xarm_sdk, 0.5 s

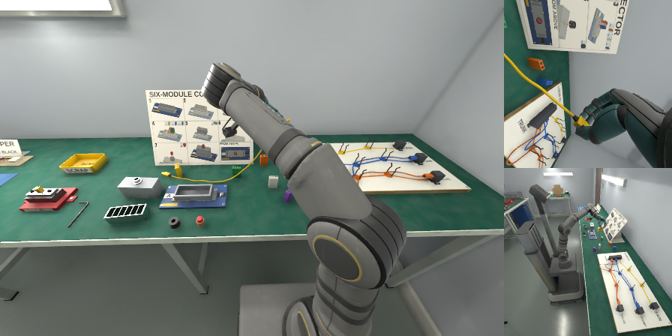R 461 61 251, -1 -78 -63, 100 -1 0, 11, tips 12 27 104, 19 49 105, 4 51 105. Base. Camera 23 156 475, 75 -2 -66, -3 -100 0
arm.set_servo_cartesian([461.4, 60.7, 251.4, -179.8, 50.9, 89.6])
arm.set_gripper_position(112)
arm.move_thumb(12.0, 26.8, 104.1)
arm.move_index(18.5, 49.5, 105.4)
arm.move_middle(4.2, 50.7, 105.3)
base.move(0.0, 0.0, 0.0)

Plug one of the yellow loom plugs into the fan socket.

arm.set_servo_cartesian([460.4, 42.2, 279.4, -179.8, 52.2, 89.7])
arm.set_gripper_position(2)
arm.move_thumb(14.6, 46.1, 96.6)
arm.move_index(16.7, 36.6, 99.6)
arm.move_middle(4.2, 43.5, 102.1)
